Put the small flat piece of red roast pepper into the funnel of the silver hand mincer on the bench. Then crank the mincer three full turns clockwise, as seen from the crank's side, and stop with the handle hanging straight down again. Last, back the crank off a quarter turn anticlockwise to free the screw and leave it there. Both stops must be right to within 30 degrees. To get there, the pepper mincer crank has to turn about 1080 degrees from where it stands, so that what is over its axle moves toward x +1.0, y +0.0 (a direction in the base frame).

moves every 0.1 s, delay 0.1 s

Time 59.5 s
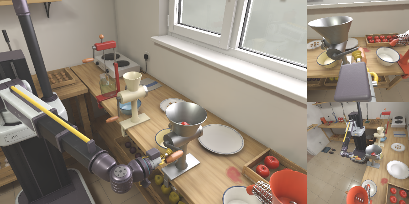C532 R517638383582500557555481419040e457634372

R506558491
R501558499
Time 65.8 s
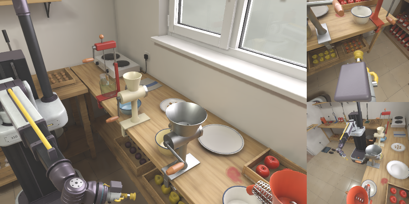C532 R485661359592535515525474407040e424641370

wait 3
R501500501
hold
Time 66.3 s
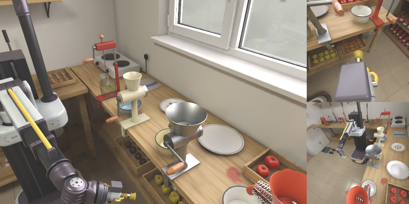C532 R486661359592536515525475406040e424640370

hold
hold
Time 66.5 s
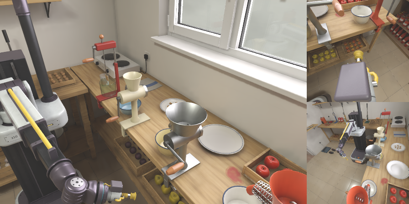C532 R486661360592536515525475406040e424640370

hold
hold
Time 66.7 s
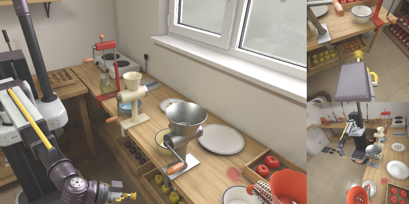C532 R486661360592536515525475406040e424640370

hold
hold
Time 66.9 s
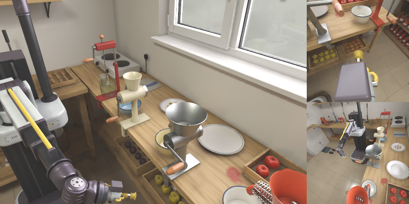C532 R486661360592536515525475406040e424640370

hold
hold
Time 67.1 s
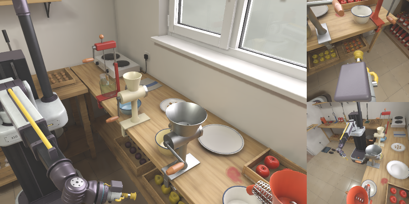C532 R486661360592536515525475406040e424640370

hold
hold
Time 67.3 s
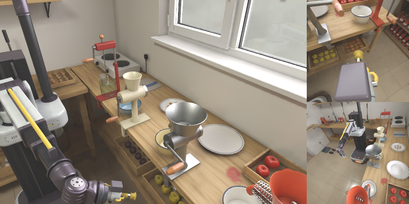C532 R486661360592536515525475406040e424640370

done
